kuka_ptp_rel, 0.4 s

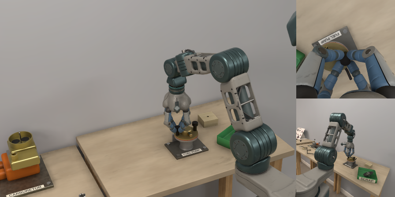R joints 12 -1 20 97 0 63 -7, 620 -107 111, -1 0 -100, 100 -6 -1, 16, tips 0 -18 156, 17 0 157, 0 18 156, -18 0 156. Torso joints 590. Base. Camera -460 1125 1142, 62 -62 -48, -72 -69 -4

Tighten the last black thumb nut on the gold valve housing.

PTP_REL {A1 -4.98, A2 7.16, A3 -0.25, A4 0.35, A5 -0.27, A6 -0.45, A7 45.23}
GRIP(1.6)
